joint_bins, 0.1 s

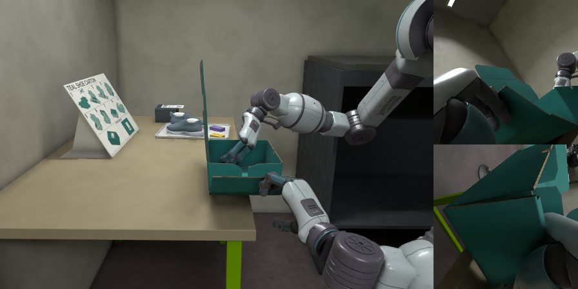R joints 39 38 -15 114 62 -63 -82, 689 -206 808, 66 1 -75, -6 100 -5, 3, tips 21 46 153, 30 69 152, 6 69 153. L joints 15 24 11 111 118 -59 -83, 560 207 842, 45 -74 -49, -25 42 -87, 54, tips 21 -21 153, 30 -95 155, 6 -94 155. Torso joints 434. Base. Camera 636 969 1217, 7 -95 -29, -100 -8 1

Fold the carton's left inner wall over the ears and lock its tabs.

128 128 128 128 128 128 128 0 128 128 128 128 128 128 128 128 128 135 130 123 128 127 125 131 117 128 128 128 128 128 128 127 128 128 128 128 128 128
